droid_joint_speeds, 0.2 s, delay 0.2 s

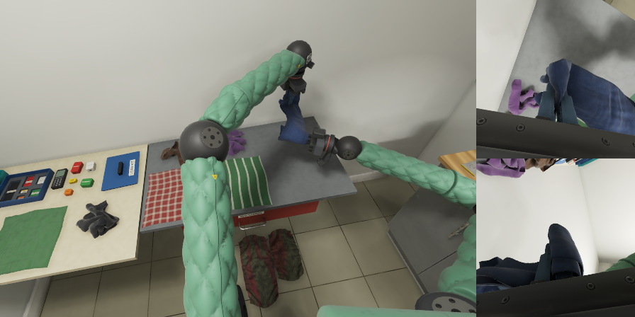R joints 57 65 -53 124 90 -9 -1, 745 -189 990, 58 81 6, -81 57 12, 4. L joints 119 -6 -113 55 -59 83 -27, 900 -244 1031, 14 2 -99, -98 -13 -14, 6. Torso joints 451. Base. Camera 145 148 1645, 64 -13 -75, -28 -96 -7

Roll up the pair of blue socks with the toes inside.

[-0.02, 0.00, 0.02, 0.01, -0.08, -0.01, -0.95, 1.00, 0.00, 0.02, 0.01, 0.03, 0.03, 0.05, -0.03, 0.96, -0.002, 0.000, 0.000, 0.00]
